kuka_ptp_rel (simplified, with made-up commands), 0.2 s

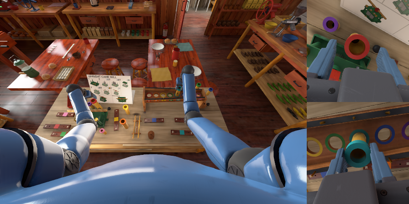R joints 1 35 74 1 -99 -1, 672 -224 1070, 18 1 -98, 0 -100 -1, 42. L joints 35 34 62 7 -78 -20, 610 550 1005, 33 8 -94, 26 -97 0, 71. Torso joints 830. Base. Head 0 57. Camera 100 0 1742, 54 0 -84, 0 -100 0

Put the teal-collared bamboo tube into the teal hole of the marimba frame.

R: PTP_REL {A1 -0.04, A2 -0.52, A3 -1.35, A4 -0.01, A5 1.88, A6 0.02}
R: GRIP(32.0)
L: PTP_REL {A1 0.01, A2 -0.03, A3 0.06, A4 0.01, A5 -0.03, A6 -0.01}
